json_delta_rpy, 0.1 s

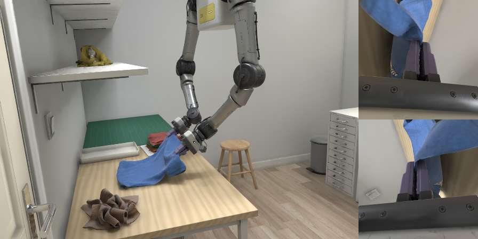R 277 -144 142, 85 0 -53, -53 1 -85, 3. L 302 129 134, 85 -1 -53, 53 0 85, 3. Base. Camera 604 1384 576, -24 -95 -22, -96 26 -6

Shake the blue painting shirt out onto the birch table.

{"right": {"position": {"x": -15.9, "y": -0.1, "z": -5.7}, "rotation": {"roll": 0.1, "pitch": 1.5, "yaw": 0.0}, "grip": 0.00}, "left": {"position": {"x": -15.0, "y": -0.2, "z": -4.4}, "rotation": {"roll": 0.1, "pitch": 1.6, "yaw": 0.0}, "grip": 0.00}}
